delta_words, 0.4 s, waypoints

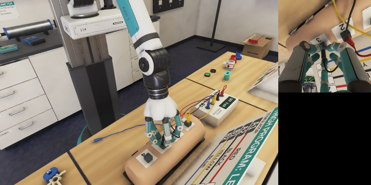R 56 440 357, 10 96 -27, 70 -27 -66, 29, tips 0 -23 146, 21 -7 146, 13 18 147, -13 18 147, -21 -6 147. Base. Camera 581, -3 58 82, 100 6 0

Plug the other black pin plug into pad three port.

R left 3 up 10 away 1 tipaway 5 tipleft 1 open 1t500500500i500500500m500500500r500501500l500500501 B500500500
